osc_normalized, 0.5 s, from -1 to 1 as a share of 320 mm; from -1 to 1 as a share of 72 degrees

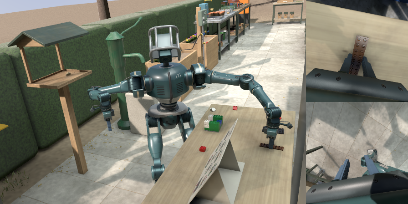R 235 -425 136, 1 0 -100, -99 -14 -1, 46. L 518 510 14, -1 0 -100, 80 -59 -1, 31. Base. Camera 1827 -236 917, -92 6 -38, 11 99 -10

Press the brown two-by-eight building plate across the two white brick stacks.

[0.000, 0.000, 0.000, 0.000, 0.000, 0.000, 0.17, -0.025, -0.049, 0.121, 0.000, 0.000, 0.034, 1.00, 0.000, 0.000, 0.000]
